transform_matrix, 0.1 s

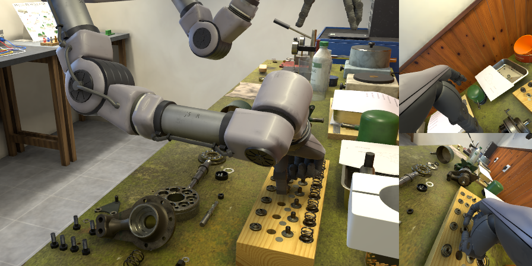R 534 -234 51, 0 0 -100, 17 99 0, 3, tips 15 35 107, 22 62 109, 5 44 70, -11 41 62, -27 38 56. L 549 72 321, 0 0 -100, -100 0 0, 96, tips 15 12 123, 26 -105 124, 5 -106 125, -16 -106 122, -40 -102 103. Base. Camera 620 -889 405, -34 87 -35, 93 37 0
right matrix: -0.985 0.171 -0.003 0.534 0.171 0.985 -0.002 -0.234 0.003 -0.002 -1.000 0.051; gripper: 0.003; thumb: 0.015 0.035 0.107; index: 0.022 0.062 0.109; middle: 0.005 0.044 0.070; ring: -0.011 0.041 0.062; little: -0.027 0.038 0.056
left matrix: 0.000 -1.000 -0.001 0.549 -1.000 0.000 -0.001 0.072 0.001 0.001 -1.000 0.321; gripper: 0.096; thumb: 0.015 0.012 0.123; index: 0.026 -0.105 0.124; middle: 0.005 -0.106 0.125; ring: -0.016 -0.106 0.122; little: -0.040 -0.102 0.103
base: 0.000 0.000 0.000

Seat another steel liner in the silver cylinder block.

right matrix: -0.977 0.213 -0.013 0.523 0.214 0.977 -0.024 -0.238 0.008 -0.026 -1.000 0.067; gripper: 0.000; thumb: 0.016 0.039 0.106; index: 0.022 0.057 0.107; middle: 0.005 0.044 0.068; ring: -0.011 0.041 0.061; little: -0.027 0.038 0.055
